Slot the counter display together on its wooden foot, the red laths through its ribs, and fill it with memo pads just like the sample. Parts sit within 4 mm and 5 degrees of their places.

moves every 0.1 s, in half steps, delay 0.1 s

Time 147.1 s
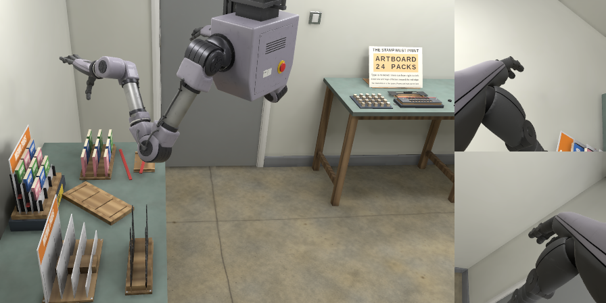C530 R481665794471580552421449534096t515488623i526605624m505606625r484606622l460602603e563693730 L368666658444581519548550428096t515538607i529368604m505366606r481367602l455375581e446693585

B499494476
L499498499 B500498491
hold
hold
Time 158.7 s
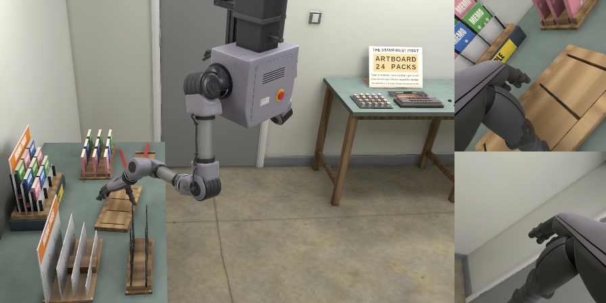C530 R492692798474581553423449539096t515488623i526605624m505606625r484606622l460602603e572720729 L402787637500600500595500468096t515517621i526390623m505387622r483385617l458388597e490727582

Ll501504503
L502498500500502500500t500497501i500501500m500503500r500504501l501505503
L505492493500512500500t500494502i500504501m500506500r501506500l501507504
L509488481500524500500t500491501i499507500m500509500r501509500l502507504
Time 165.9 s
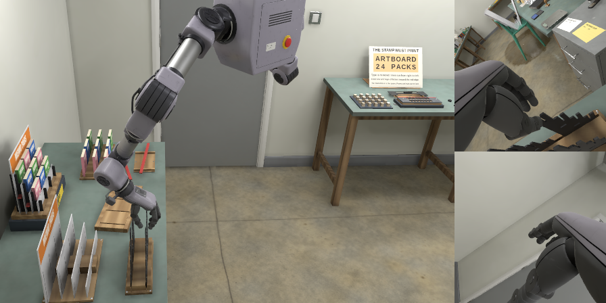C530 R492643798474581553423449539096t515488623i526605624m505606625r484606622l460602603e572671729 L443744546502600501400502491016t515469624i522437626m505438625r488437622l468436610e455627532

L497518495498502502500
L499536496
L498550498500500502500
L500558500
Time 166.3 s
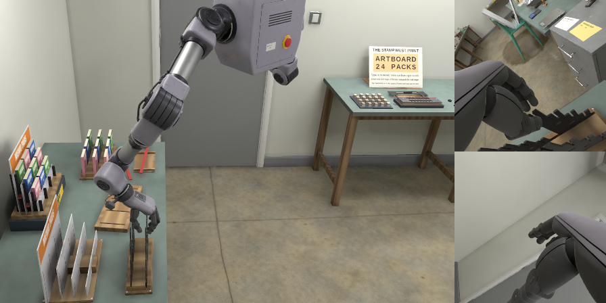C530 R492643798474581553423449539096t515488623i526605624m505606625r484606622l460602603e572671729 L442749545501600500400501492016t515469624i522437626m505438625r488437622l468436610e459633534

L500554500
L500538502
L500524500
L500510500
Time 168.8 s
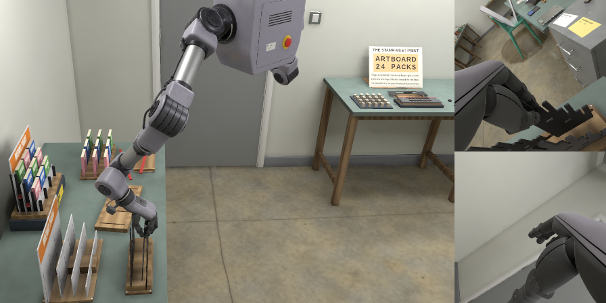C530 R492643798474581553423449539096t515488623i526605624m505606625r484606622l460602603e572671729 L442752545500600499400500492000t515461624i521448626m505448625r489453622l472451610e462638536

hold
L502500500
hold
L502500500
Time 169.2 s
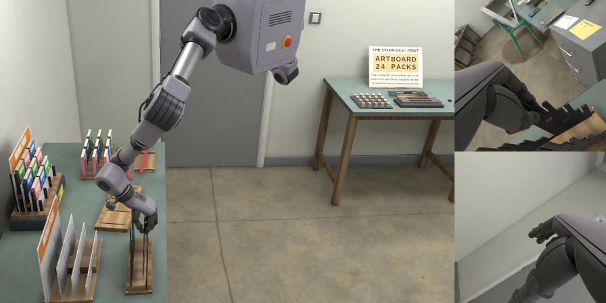C530 R492643798474581553423449539096t515488623i526605624m505606625r484606622l460602603e572671729 L442749545500600500400500492000t515461624i521448626m505448625r489453622l472451610e460634534

L518494511500496500500
L536488526498492502500
L548484553498484502500
L549480585500476502500
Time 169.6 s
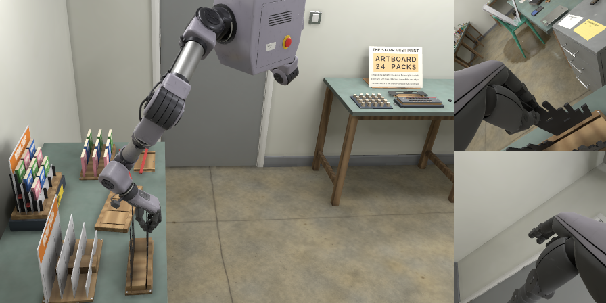C530 R492643798474581553423449539096t515488623i526605624m505606625r484606622l460602603e572671729 L446748548499600499401499489000t515461624i521448626m505448625r489453622l472451610e461631533

L528482610500472502500
L504486622500470500500
L481490625500470500500
L469494625500470500500
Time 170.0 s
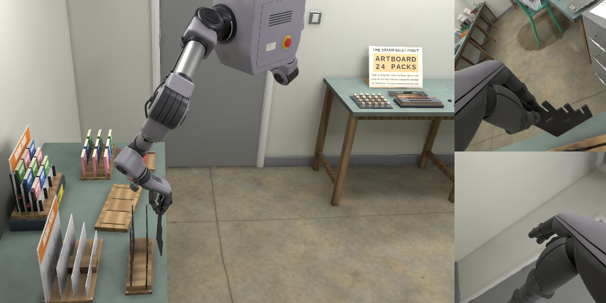C530 R492643798474580554423449539096t515488623i526605624m505606625r484606622l460602603e572671729 L452744570499600498405498469000t515461624i521448626m505448625r489453622l472451610e464632532

L459498625500468498500
L454500620502468498500
L448500619502468500500
L444502618500468500500
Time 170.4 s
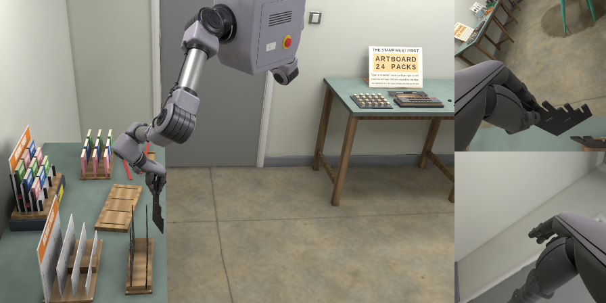C530 R492643798474580554423449539096t515488623i526605624m505606625r484606622l460602603e572671729 L444743597500600497415499448000t515461624i521448626m505448625r489453622l472451610e468649542

L441504614500468500500
L439506612502466500500
L435508611502464500500
L431508612502462500500
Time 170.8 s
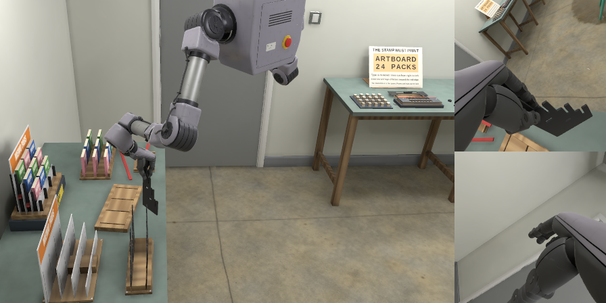C530 R492643798474580554423449539096t515488623i526605624m505606625r484606622l460602603e572671729 L431744622501600498430499428000t515461624i521448626m505448625r489453622l472451610e468666560

L427510610502460500500
L426514605504458501500
L422516603504456501500
L421518596502454502500
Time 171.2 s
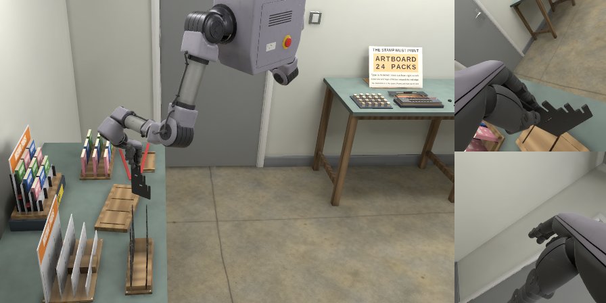C530 R492643798475580554423449539096t515488623i526605624m505606625r484606622l460602603e572671729 L416746646503600500455501411000t515461624i521448626m505448625r489453622l472451610e464675582

L423524587502452502500
L431530574504456503500
L454528543504470503500
L476524520502484502500
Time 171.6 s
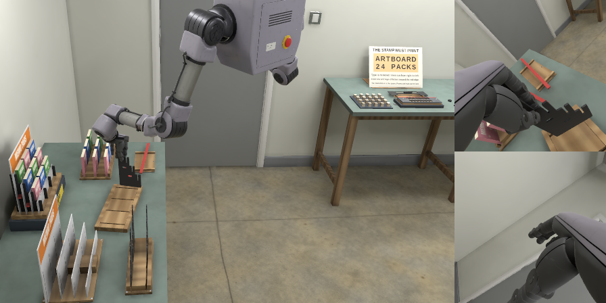C530 R492643798474580554423449539096t515488623i526605624m505606625r484606622l460602603e572671729 L400751665503600503487503401000t515461624i521448626m505448625r489453622l472451610e457677602

L493516505
L498506498500498502500t502489496i499506497
hold
L500500498500500502500
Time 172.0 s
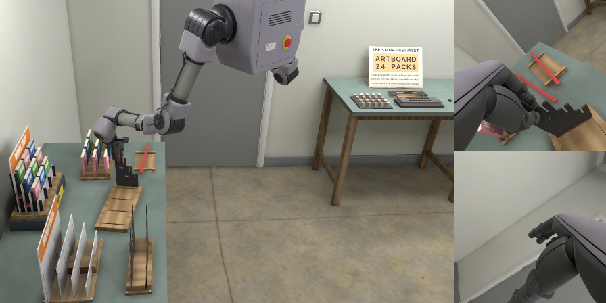C530 R492643798474580554423449539096t515488623i526605624m505606625r484606622l460602603e572671729 L396755668502600503494504400000t515461624i521448626m505448625r489453622l472451610e456677606

hold
hold
hold
hold
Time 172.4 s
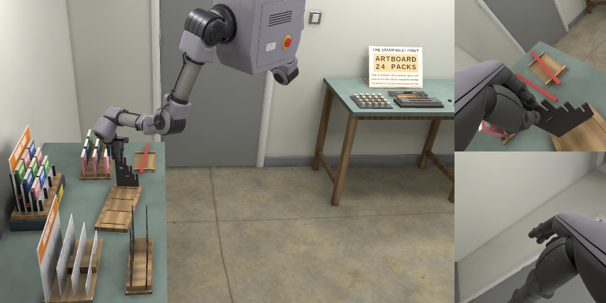C530 R492643798474581553423449539096t515488623i526605624m505606625r484606622l460602603e572671729 L396755668501600503494503400000t515461624i521447625m505447625r489453622l472451610e456677606

hold
L498504498502502502500
L496508497504504503500
L498508500506504503500
L498506502506504503500
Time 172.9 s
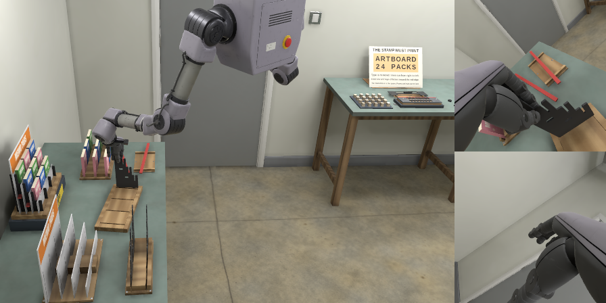C530 R492643798474581553423449539096t515488623i526605624m505606625r484606622l460602603e572671729 L396756668500600505492505400000t515461624i521447625m505447625r489453622l472451610e456677606

hold
L498502500
hold
hold
L500502502
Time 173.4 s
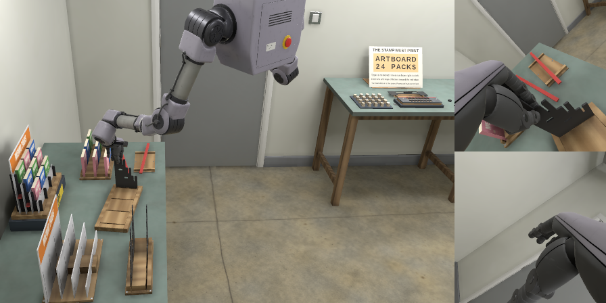C530 R492643798474580554423449539096t515488623i526605624m505606625r484606622l460602603e572671729 L396757668499600507491507401000t515461624i521447625m505447625r489453622l472451610e455677606

L499506504
L500510502
L500512500
hold
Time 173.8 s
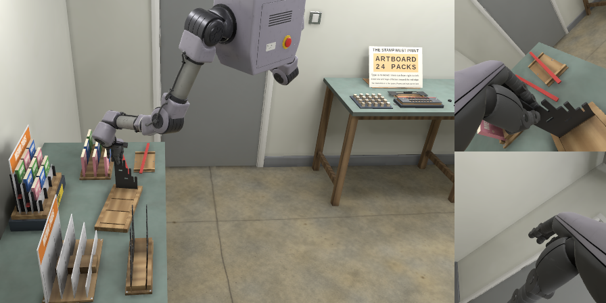C530 R492643798474580554423449539096t515488623i526605624m505606625r484606622l460602603e572671729 L396758668499600507491507401000t515461624i521447625m505447625r489453622l472451610e455676607

hold
hold
L500506498
L500512498
L500514500502500502500
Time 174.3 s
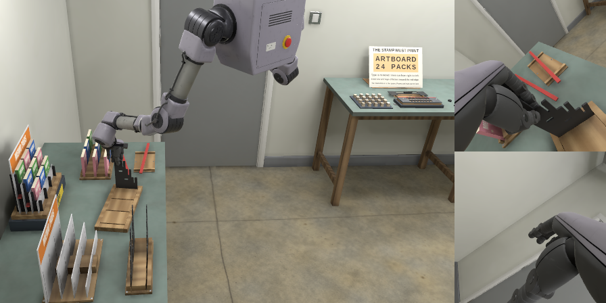C530 R492643798474581553423449539096t515488623i526605624m505606625r484606622l460602603e572671729 L396759668499600507491507401000t515461624i521447625m505447625r489453622l472451610e454676607

L500512500
L500506498
hold
hold
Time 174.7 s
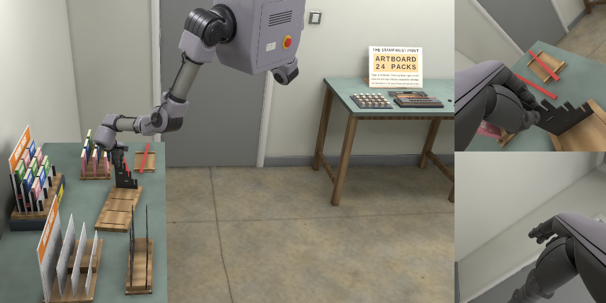C530 R492643798474580554423449539096t515488623i526605624m505606625r484606622l460602603e572671729 L396762668498600508491508401000t515460624i521447625m505447625r489453622l472451610e454676608

hold
Lt501493498i500506499m500503499
L500500500t500498499i500502499m500501499
Lt500501500i500500499m500499500
L502498500i500499500r500499500l500499500
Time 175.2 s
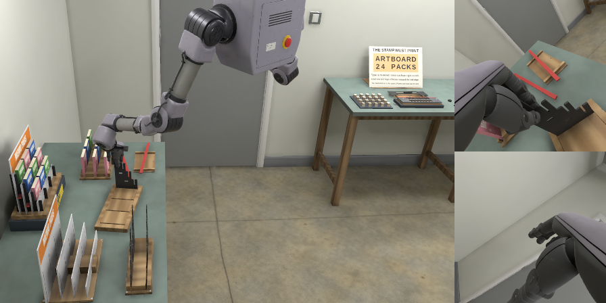C530 R492643798474581553423449539096t515488623i526605624m505606625r484606622l460602603e572671729 L396761668498600508491508401000t515462624i521447626m505447625r489453622l472451610e454676608

Li500499500m500499500r500498500l500498500
L500498500t500501500i500499500m500499500r500498500
Lt500503500i500497500m500497500r500496500l499496500
L500498500500502500500t500507500i501492500m500492500r499492500l498492500
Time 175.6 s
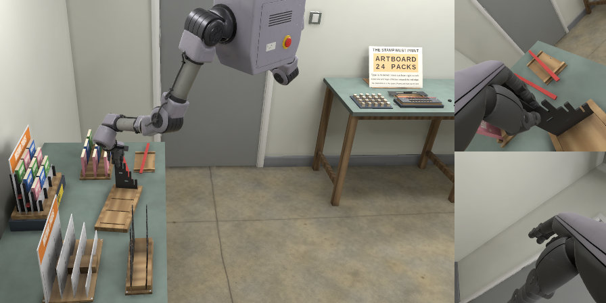C530 R492643798474581553423449539096t515488623i526605624m505606625r484606622l460602603e572671729 L396761668498600508491508401003t515463624i521445626m505445626r489451622l471450610e454676608

Lr499489500l497487501
Lr499489500l498492500
Lt500501501l499495499
L500494500r500497500l500498499
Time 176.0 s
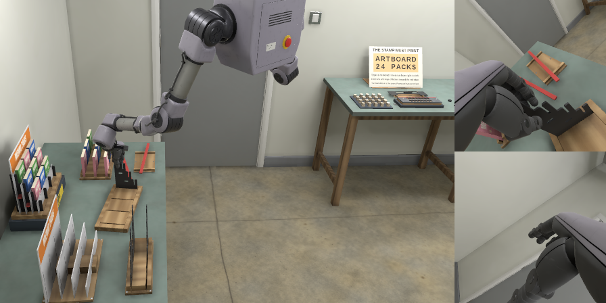C530 R492643798474580554423449539096t515488623i526605624m505606625r484606622l460602603e572671729 L396761668498600508490508401017t515469624i522437626m505438626r488439622l469438610e454676608

L500486500t500499500
L500478500
L500472500
L500466500
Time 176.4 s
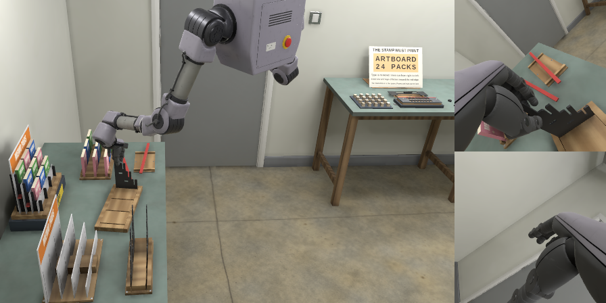C530 R492643798474581553423449539096t515488623i526605624m505606625r484606622l460602603e572671729 L396757668498600508490507401016t515468624i522437626m505438626r488437622l469437609e455677606

L500464500
L500464500
L502464498500502500500
L508464489502508498500
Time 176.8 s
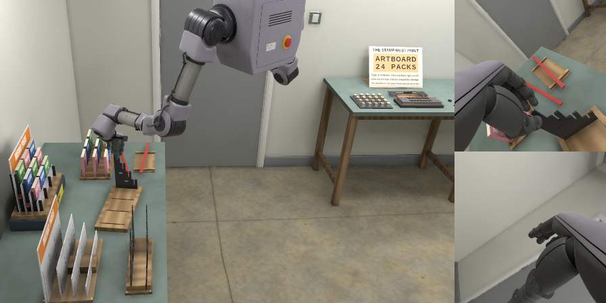C530 R492643798474581553423449539096t515488623i526605624m505606625r484606622l460602603e572671729 L396749668498600508490507401016t515468624i522437626m505438626r488437622l469437609e457677602

L513462480502516498500
L520462467500526498500
L528466456500532498500
L536466441502536498500
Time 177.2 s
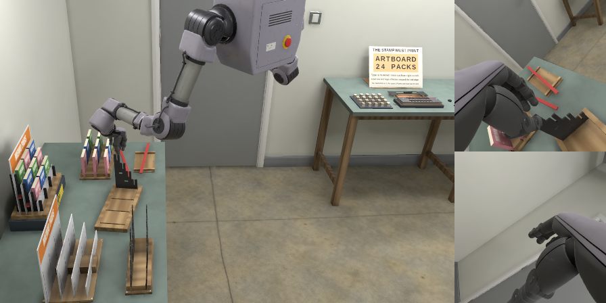C530 R492643798474581553423449539096t515488623i526605624m505606625r484606622l460602603e572671729 L400741663500600509475508403016t515468624i522437626m505438626r488437622l469437609e457676595

L545468426500540498500
L551474411498544498500
L555480400498546498500
L554486393500544498500
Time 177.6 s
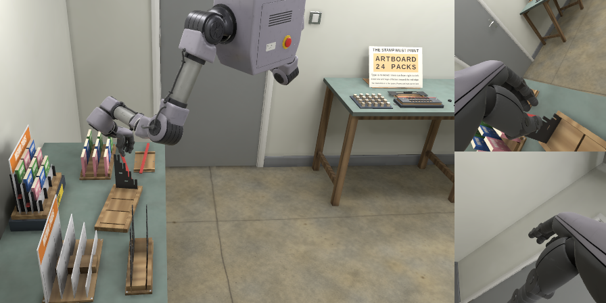C530 R492643798474581553423449539096t515488623i526605624m505606625r484606622l460602603e572671729 L410735646503600508447508415016t515468624i522437626m505438626r488437622l469437609e456672579

L554492393498542498500
L553500391498542498500
L553506391498542500500
L551510387498542502500
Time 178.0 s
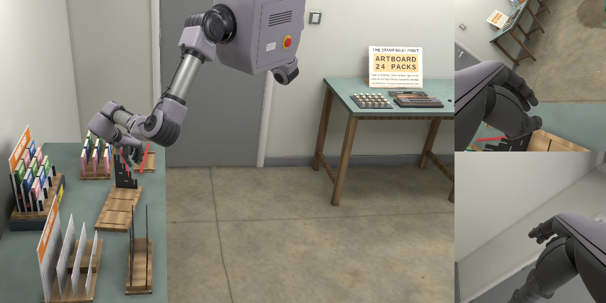C530 R492643798474581553423449539096t515488623i526605624m505606625r484606622l460602603e572671729 L421733622505600506423507436016t515468624i522437626m505438626r488437622l469437609e455661559

L549514388496540501500
L544520392496540501500
L543524389497542504500
L538528391497542504500
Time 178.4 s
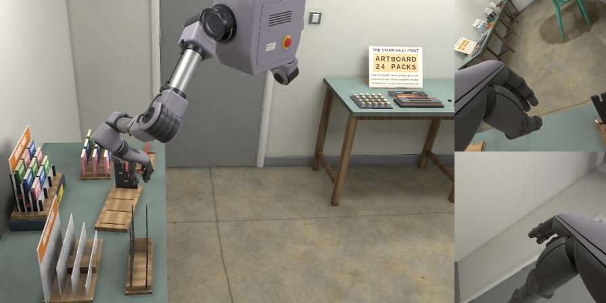C530 R492643798474581553423449539096t515488623i526605624m505606625r484606622l460602603e572671729 L432737598504600502407504463016t515468624i522437626m505438626r488437622l469437609e456649546

L533530400497540504500
L525528423497532504500
L516520450497520504500
L506510475498510502500
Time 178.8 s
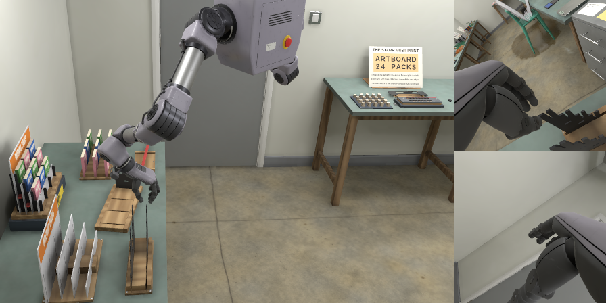C530 R492643798474581553423449539096t515488623i526605624m505606625r484606622l460602603e572671729 L438743579501600501401501488016t515468624i522437626m505438626r488437622l469437609e461644541

hold
hold
hold
L500514500
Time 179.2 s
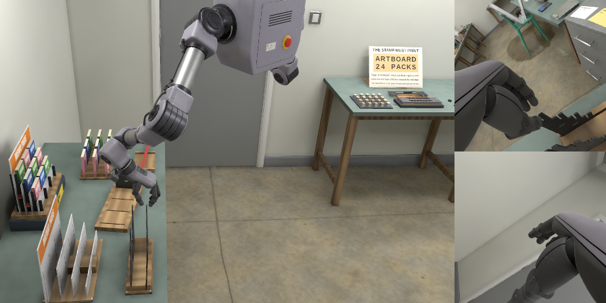C530 R492643798474580554423449539096t515488623i526605624m505606625r484606622l460602603e572671729 L439744577501600500400501491016t515468624i522437626m505438626r488437622l469437609e462644540

L500528500
L500544502500500502500
L500552500500502502500
L502552500
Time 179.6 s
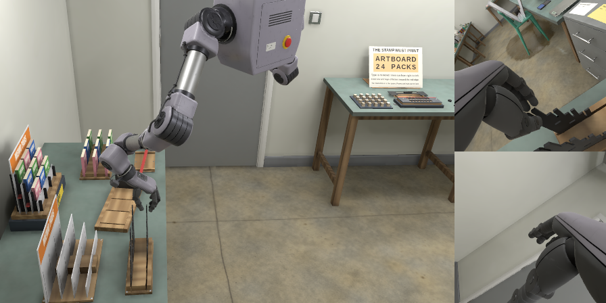C530 R492643798474580554423449539096t515488623i526605624m505606625r484606622l460602603e572671729 L438751577500600500400500491016t515468624i522437626m505438626r488437622l469437609e465651544

L500546500
L498532500
L500518500
L500508500
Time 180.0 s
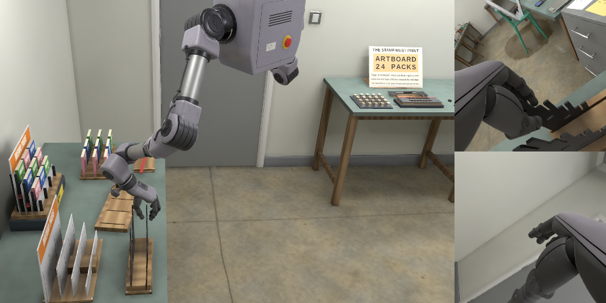C530 R492643798474580554423449539096t515488623i526605624m505606625r484606622l460602603e572671729 L439759577500600500400500492016t515468624i522437626m505438626r488437622l469437609e469660552

hold
L500500500
Lt500499500i500503500m500502500r500502500l500501500
Lt500495500i499506500m500506500r500505500l501504500
Li499506500r500505500
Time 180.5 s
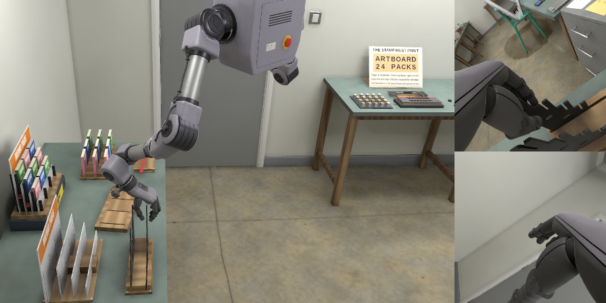C530 R492643798474581553423449539096t515488623i526605624m505606625r484606622l460602603e572671729 L439760577500600500400500492014t515468624i522439626m505439626r488438622l469437609e469661553

Lt500496500i499507499m500506499r500506500l501504500
Lt500496500i499507499m500506499r500506500l501504500
Lt500496500m500505500r501506500l501504500
Lt500497500i500502500m500504500l501505500
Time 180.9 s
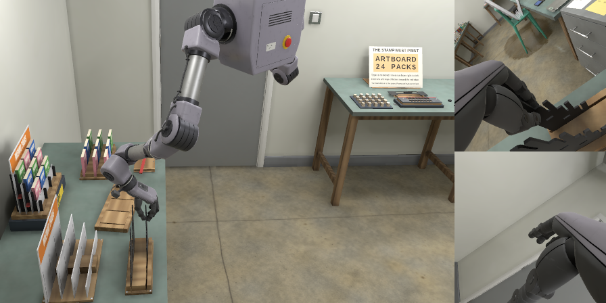C530 R492643798474581553423449539096t515488623i526605624m505606625r484606622l460602603e572671729 L439760577500600500400500492001t515463625i521447625m505447625r489446622l470443609e469661553

Lt500496498i500501499m500499499r500505500l501507500
Lt501492497i500503499m500500499
Lt501489496i500505498m500501499
Li500506498m500503499
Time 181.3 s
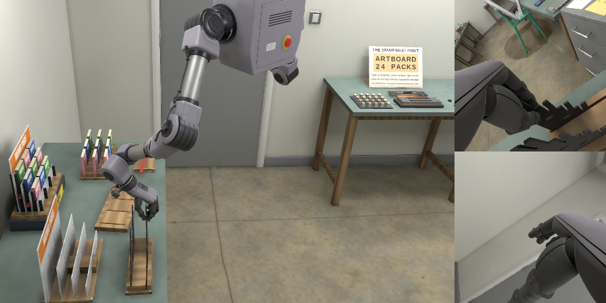C530 R492643798474581553423449539096t515488623i526605624m505606625r484606622l460602603e572671729 L439760577500600500400500492000t515461624i521446626m505446625r489451622l471450609e469661553

Li499507497m500504498r500501500l500501500
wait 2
L500494500t501490497m500503499
L500486500
L498470498
L500458500
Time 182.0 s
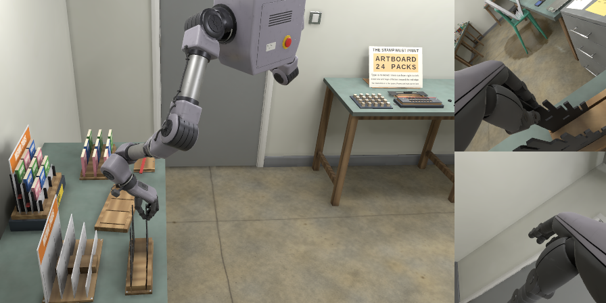C530 R492643798474581553423449539096t515488623i526605624m505606625r484606622l460602603e572671729 L439759577500600500400500492000t515461624i521447625m505447625r489452622l472451609e469659552

L500456500
L500462500
L500478500
hold
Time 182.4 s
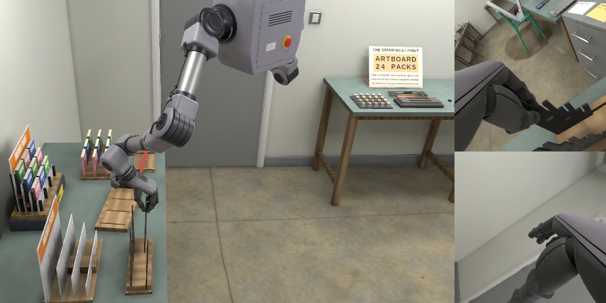C530 R492643798474581553423449539096t515488623i526605624m505606625r484606622l460602603e572671729 L439750577500600500400500492000t515461624i521447625m505447625r489452622l472451609e466651544

hold
hold
L493494519500490500500
L483490542500476500500
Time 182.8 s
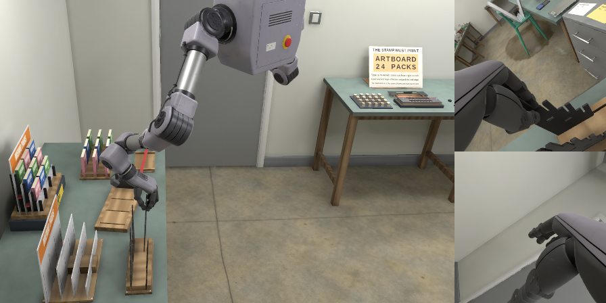C530 R492643798474581553423449539096t515488623i526605624m505606625r484606622l460602603e572671729 L439749577500600500400500492000t515461624i521447625m505447625r489452622l472451609e466651544

L468486570500462498500
L458484594502448498500
L449486609502440498500
L446494609502438498500
